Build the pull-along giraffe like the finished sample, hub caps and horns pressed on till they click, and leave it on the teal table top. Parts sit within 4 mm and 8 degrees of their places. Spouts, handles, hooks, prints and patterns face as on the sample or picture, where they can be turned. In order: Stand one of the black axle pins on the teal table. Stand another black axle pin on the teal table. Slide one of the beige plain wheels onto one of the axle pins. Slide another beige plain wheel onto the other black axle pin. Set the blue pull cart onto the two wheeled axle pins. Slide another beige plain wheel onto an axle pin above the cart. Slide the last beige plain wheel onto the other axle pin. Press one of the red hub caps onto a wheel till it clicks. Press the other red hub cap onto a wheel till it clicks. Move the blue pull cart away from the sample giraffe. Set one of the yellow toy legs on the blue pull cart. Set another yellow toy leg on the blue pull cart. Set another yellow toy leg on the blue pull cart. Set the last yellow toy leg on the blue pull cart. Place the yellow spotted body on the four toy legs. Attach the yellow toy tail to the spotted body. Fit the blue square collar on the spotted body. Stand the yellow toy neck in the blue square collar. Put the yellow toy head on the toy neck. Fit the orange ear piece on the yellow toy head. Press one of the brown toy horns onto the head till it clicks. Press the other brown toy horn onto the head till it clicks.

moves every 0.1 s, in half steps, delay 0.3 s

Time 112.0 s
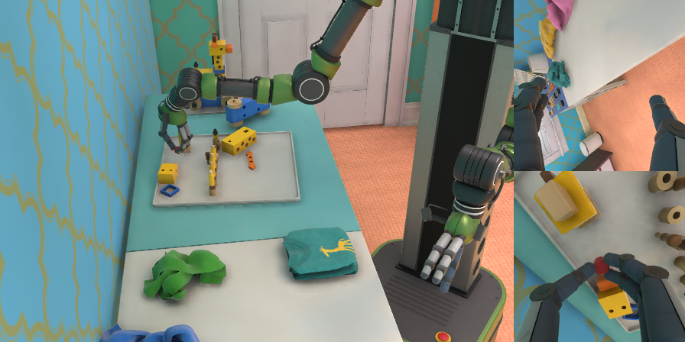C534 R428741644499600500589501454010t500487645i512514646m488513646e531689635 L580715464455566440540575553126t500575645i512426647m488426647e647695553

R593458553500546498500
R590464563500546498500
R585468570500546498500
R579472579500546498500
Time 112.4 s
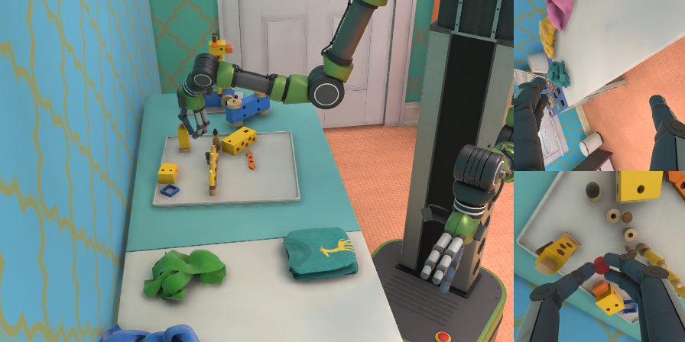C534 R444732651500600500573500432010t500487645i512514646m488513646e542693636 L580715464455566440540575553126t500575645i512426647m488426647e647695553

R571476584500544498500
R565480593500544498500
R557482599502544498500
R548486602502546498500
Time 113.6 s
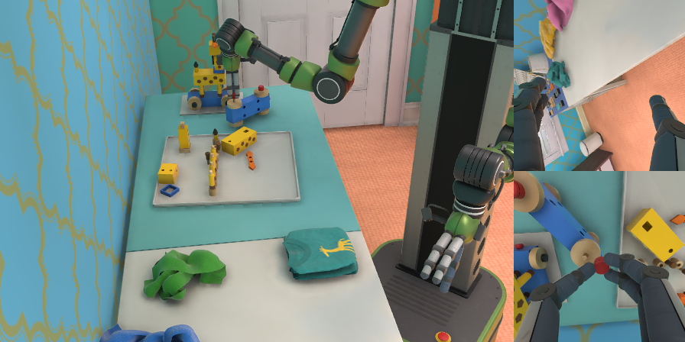C534 R469724698500600499506499400010t500487645i512514646m488513646e544693646 L580715464455566440540575553126t500575645i512426647m488426647e647695553

R503510504
hold
hold
hold
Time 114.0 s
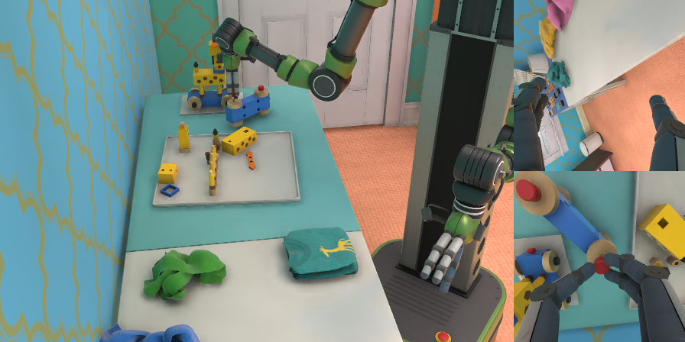C534 R468726702500600499504499400010t500487645i512514646m488513646e544692647 L580715464455566440540575553126t500575645i512426647m488426647e647695553

hold
R502502498t500516493i500486494m500486494
R503506495t500521489i500482491m500482491
R503508495498500500500t500522489i500481491m500481491
R502510498
R502510500
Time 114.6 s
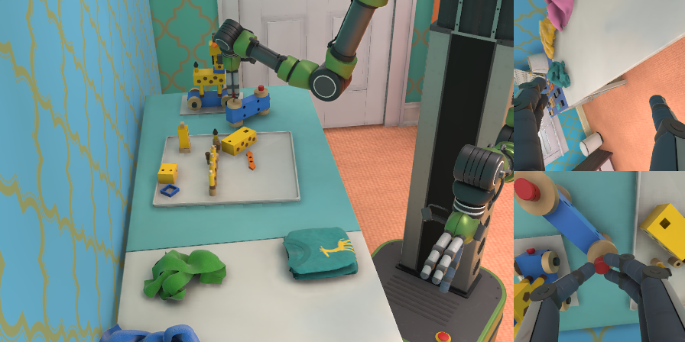C534 R468727702500600499504499400009t500487644i512514646m488513646e544693647 L580715464455566440540575553126t500575645i512426647m488426647e647695553

R502510500
R502512500
R502514500
R502516500
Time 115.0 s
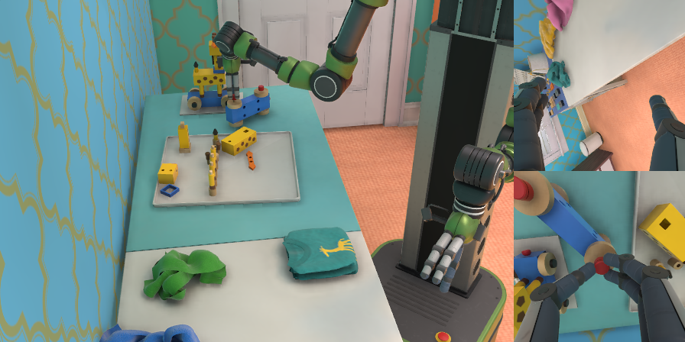C534 R468730701500600498504498400008t500488644i512513645m488512646e544693647 L580715464455566440540575553126t500575645i512426647m488426647e647695553

R502516500
R504522499
R504526499
hold
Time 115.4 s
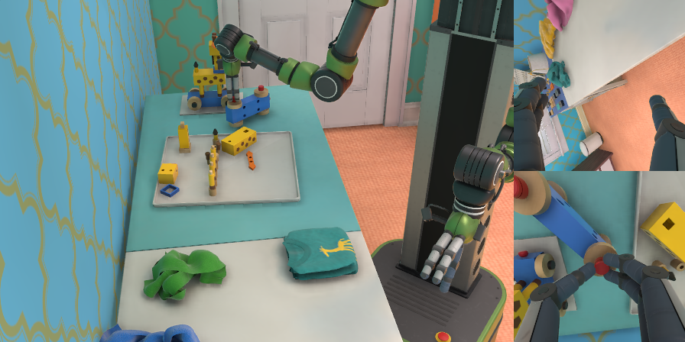C534 R468731701500600499504499400008t500488644i512513645m488512645e545693647 L580715464455566440540575553126t500575645i512426647m488426647e647695553

Rt500522488i500483493m500483493
hold
hold
R504510501
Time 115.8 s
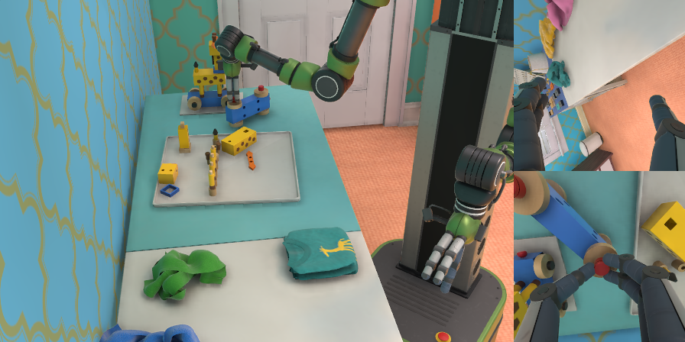C534 R468732701499600499504499400007t500488644i512513645m488511645e545693647 L581715464455566440540575553126t500575645i512426647m488426647e647695553

R502496502t500516493i500487495m500487495
R502492500t500505498i500495498m500495498
R502492500t500499501i500500499m500501500
Rt500497500i500501499m500502499
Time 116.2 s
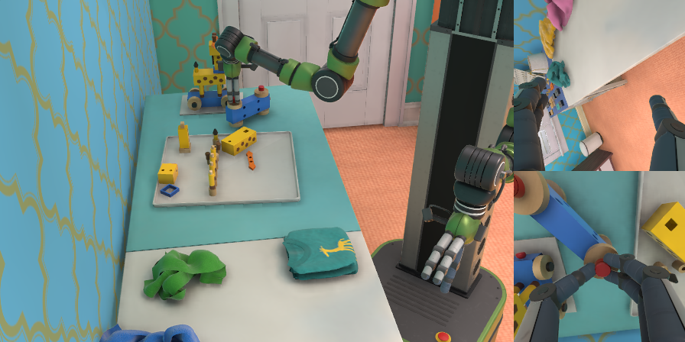C534 R468732701500600498504498400008t500488643i512514646m488512646e545693647 L580715464455566440540575553126t500575645i512426647m488426647e647695553

R502492500t500497500i500502500m500503500
R502482500t500496500i500503500m500503500
R502470502500502500500m500503500
R504464501496510501500t500498500i500501500m500503500
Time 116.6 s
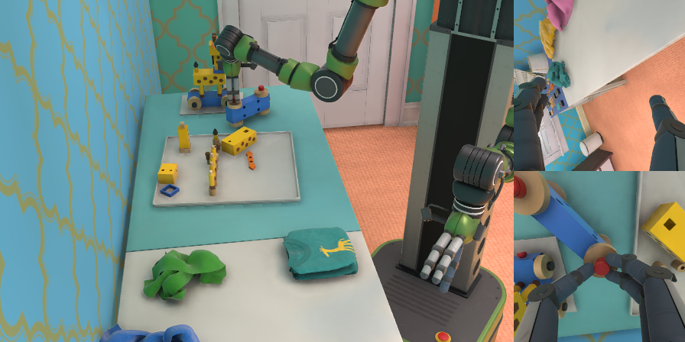C534 R468732701500600499504499400014t500485644i512516645m488515645e545693647 L580715464455566440540575553126t500575645i512426647m488426647e647695553

R505464503490520503500t500495501i500504501m500506501
R507472503482530505500t500486501i500513501m500514501
R509478503479536507500t500478501i500521501m500521501
R509482503477540508500t500474500i500526500m500526500
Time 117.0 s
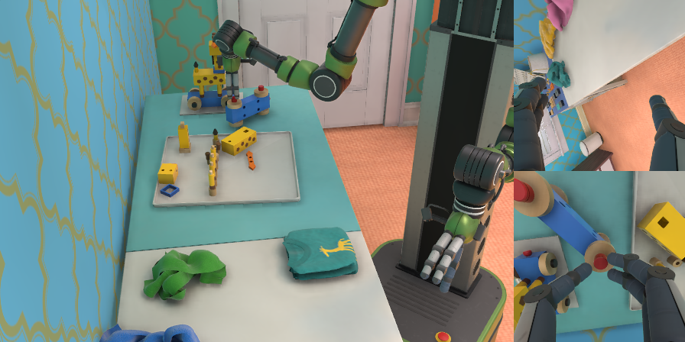C534 R469726701499600495497495400023t500479645i512520646m488520646e543692648 L580715464455566440540575553126t500575645i512426647m488426647e647695553

R510486502477542509500t500473500i500528500m500528500
R510486502477542511500t500475500i500525500m500526500
R512486502478540513500t500481500i500519500m500519500
R512486502478540513500m500511499
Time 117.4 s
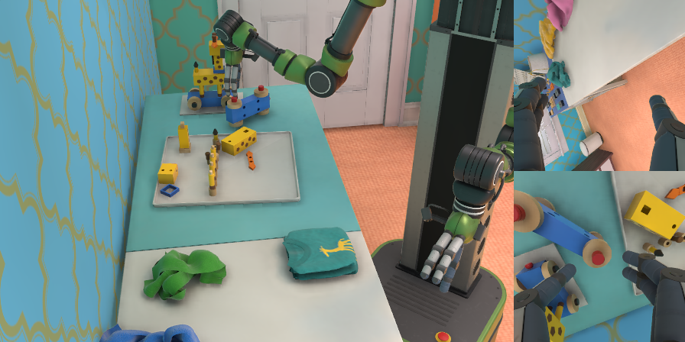C534 R470723701491598483474481405085t500448646i512551647m488550647e540691651 L580715464455566440540575553126t500575645i512426647m488426647e647695553

R514488502478540515500
R514490502478540517500
R516490502479538519500
R516490502481538521500
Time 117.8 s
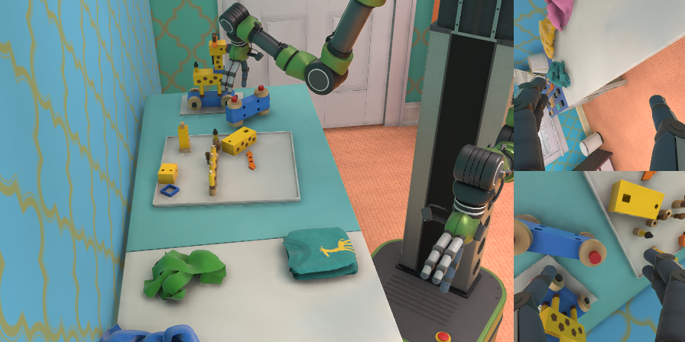C534 R471721701479595475456468416113t500434646i512565647m488565647e542691654 L580715464455566440540575553126t500575645i512426647m488426647e647695553

R516490500481538521500
R516492500481538521500
R516492500481538521500
R516492500483538523500
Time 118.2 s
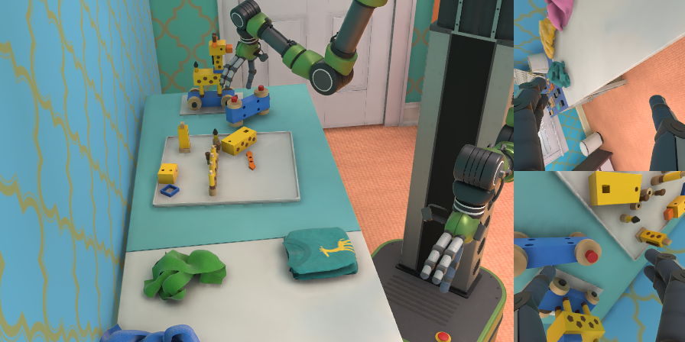C534 R473720701462588471443453433114t500434646i512565647m488566646e546692654 L580715464455566440540575553126t500575645i512426647m488426647e647695553

R518492499483540523500
R518494499483540523500
R518494499483538523500
R518494499485538524500
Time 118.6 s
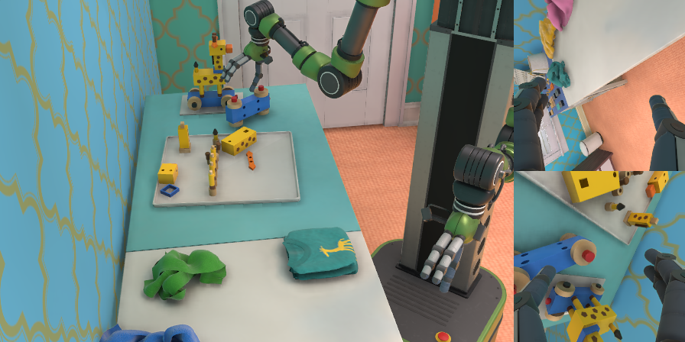C534 R475718701444578473437439453114t500434646i512565647m488566646e552694651 L580715464455566440540575553126t500575645i512426647m488426647e647695552

R518494499487540524500
R518494497489540524500
R518494497489540524500
R516494498492540526500
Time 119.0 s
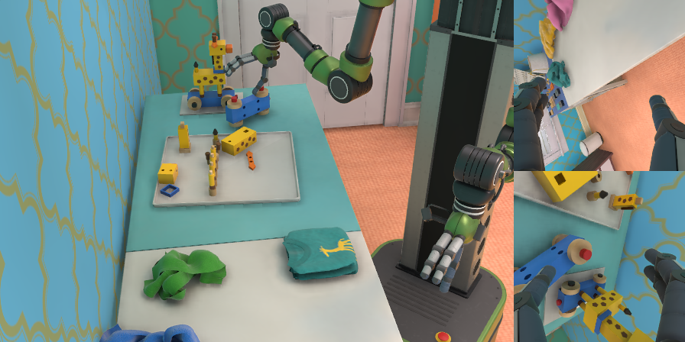C534 R477717701426566484438425477114t500434646i512565647m488566646e560696646 L580715464455566440540575553126t500575645i512426647m488426647e647695552

R516496498494542525500
R518496497496542525500
R518496497496542525500
R518496497498540525500
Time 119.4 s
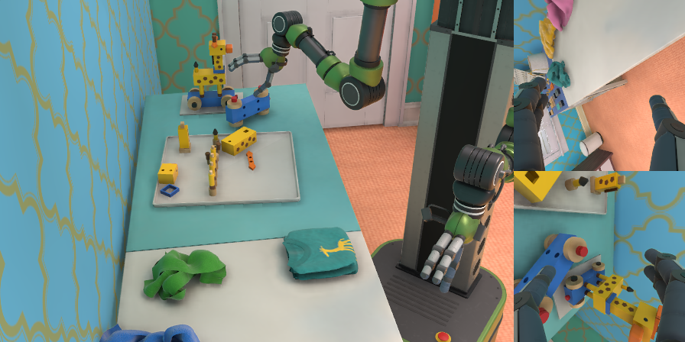C534 R479716701417555498445417493114t500434646i512565647m488566646e568697637 L580715464455566440540575553126t500575645i512426647m488426647e647695552

R516496498500540524500
R516496496504542524500
R516498496504542524500
R516498496505542521500
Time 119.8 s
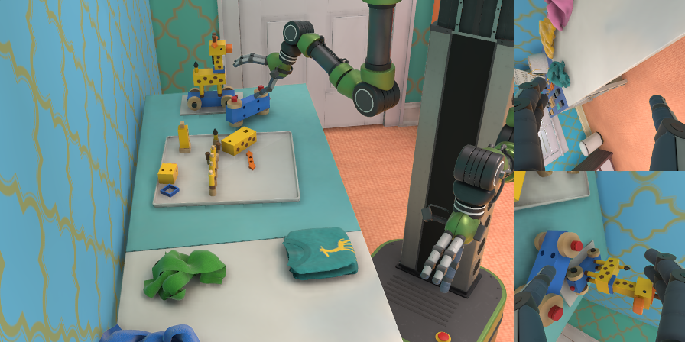C534 R482715701412543519458410507114t500434646i512565647m488566646e576697627 L580715464455566440540575553126t500575645i512426647m488426647e647695552

R514498498507542521500
R514498498509544521500
R514498498511544521500
R514498496513542518500
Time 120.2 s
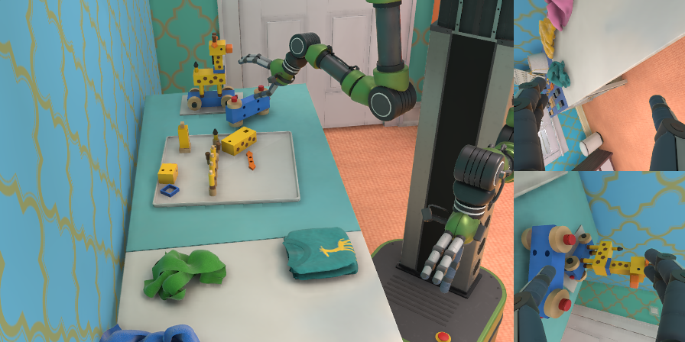C534 R484715701415530543473405513114t500434646i512565647m488566646e585694618 L580715464455566440540575553126t500575645i512426647m488426647e647695553

R514500496513540518500
R516506498512534514500
R516514498510526511500
R512538500505516507500
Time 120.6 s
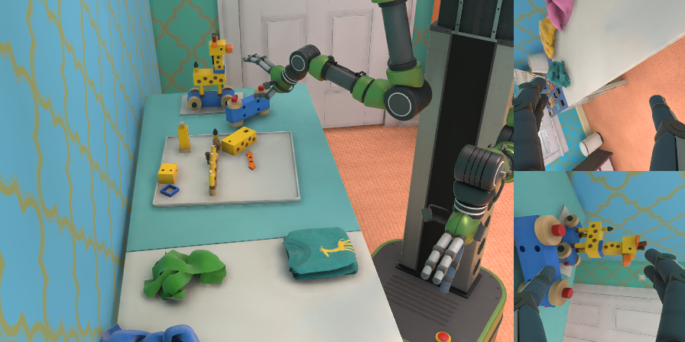C534 R487714700428515567488401510114t500434646i512565647m488566646e595692616 L580715464455566440540575553126t500575645i512426647m488426647e647695553

R506564501503508504500
R502592502
R502604502
R502594502
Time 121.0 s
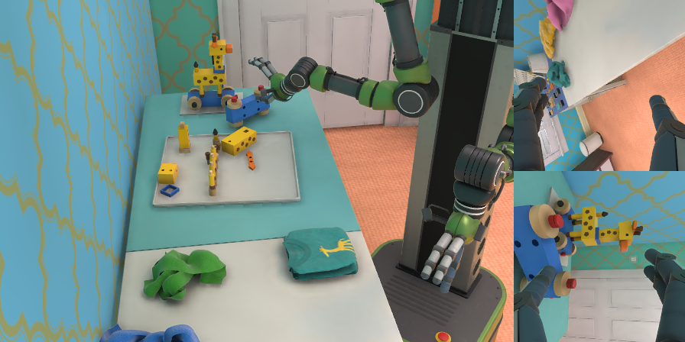C534 R489720700434510574493401508114t500434646i512565647m488566646e599691617 L580715464455566440540575553126t500575645i512426647m488426647e647695553

R502574500
R502544500
hold
hold
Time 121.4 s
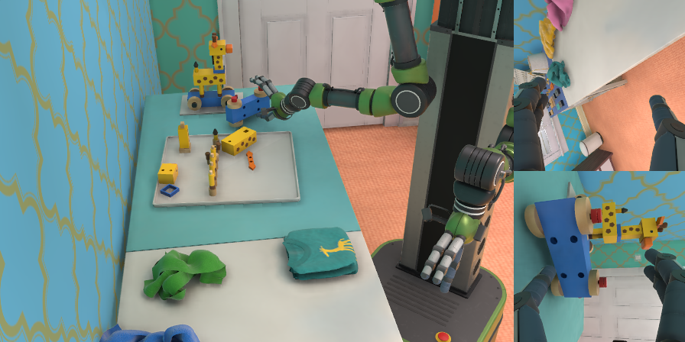C534 R489736700434510574493400507114t500434646i512565647m488566646e597692619 L580715464455566440540575553126t500575645i512426647m488426647e647695553

hold
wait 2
R500500502
R498500502
hold
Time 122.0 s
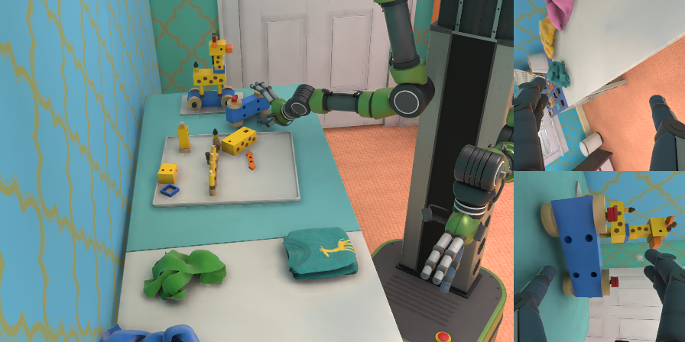C534 R489739700434510574493401508114t500434646i512565647m488566646e596692619 L580715464455566440540575553126t500575645i512426647m488426647e647695553

R500500502
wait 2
R497506507505500503500
R494510511507500505500
R490510516507500505500
R487504518
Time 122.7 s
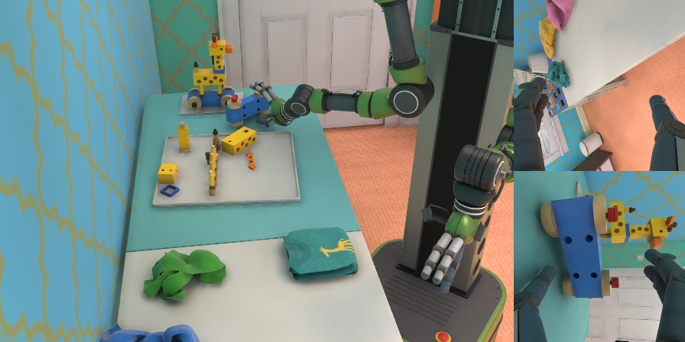C534 R488739701434509574494400507114t500434646i512565647m488566646e596692619 L580715464455566440540575553126t500575645i512426647m488426647e647695553

R485500520
R483500523
R483500523
R483500521
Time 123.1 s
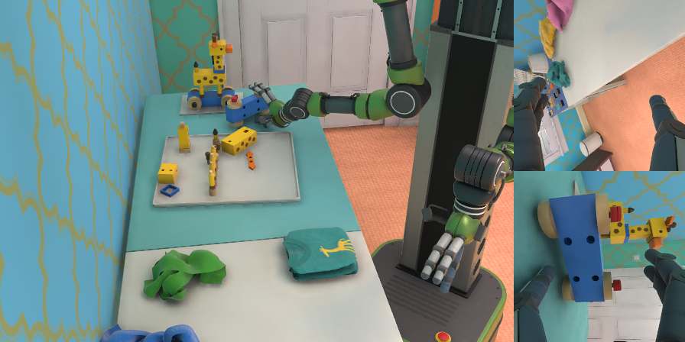C534 R486740703434506575496400504114t500434646i512565647m488566646e593693620 L580715464455566440540575553126t500575645i512426647m488426647e647695553

R486500516
R490498514
R495500509
R497498507
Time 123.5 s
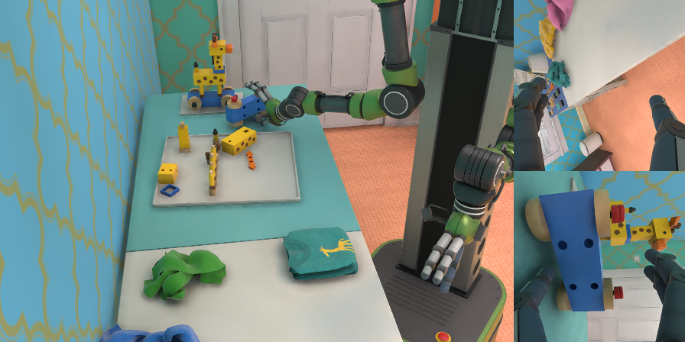C534 R483740706434506575496400504114t500434646i512565647m488566646e589694622 L580715464455566440540575553126t500575645i512426647m488426647e647695553

R497500505
R497498505
R499500504
R501502504498500498500t500504500i500497499m500495500
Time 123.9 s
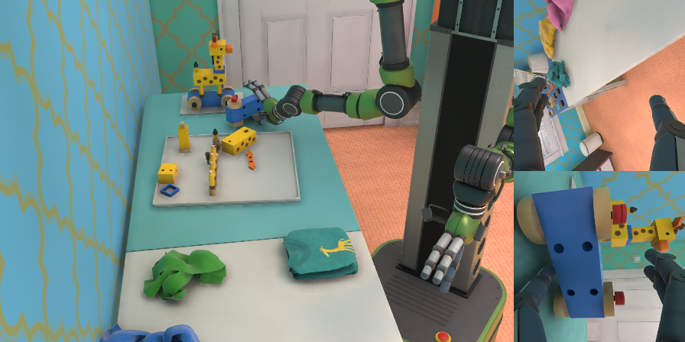C534 R482740708434506575496400504114t500434646i512565647m488566646e588695623 L580715464455566440540575553126t500575645i512426647m488426647e647695553

R501504504t500505500i500496500m500494500
R499504504495500497500t500505500i500496500m500495500
R498504502495500497500t500505500i500495500m500494500
R500502502495500497500t500505500m500494500
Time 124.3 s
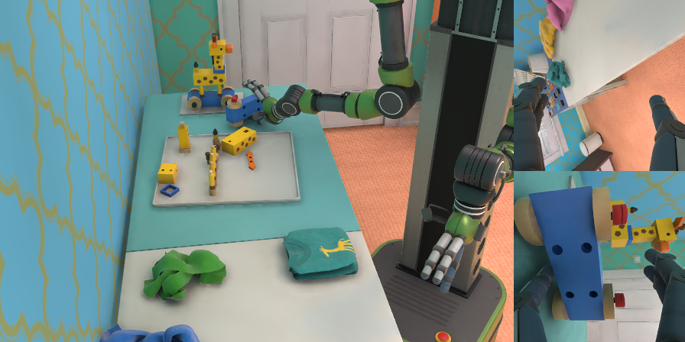C534 R481740708434507575495400504110t500436646i512563647m488563646e587695623 L580715464455566440540575553126t500575645i512426647m488426647e647695553

R500502502t500505500i500496500m500494500
R501502504498500498500t500499500i500495500m500494500
R500502502498500498500i500495500m500494500
Ri500495500m500494500
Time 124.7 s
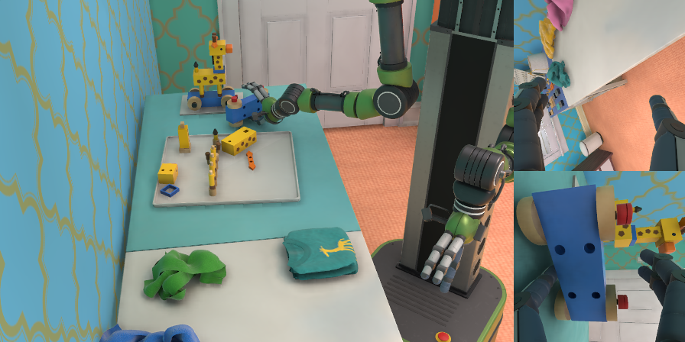C534 R481741709434510574493400507098t500442646i512558647m488556646e586695623 L580715464455566440540575553126t500575645i512426647m488426647e647695553

Ri500495500m500494500
Ri500495500m500494500
Ri500495500m500494500
Ri500495500m500495500
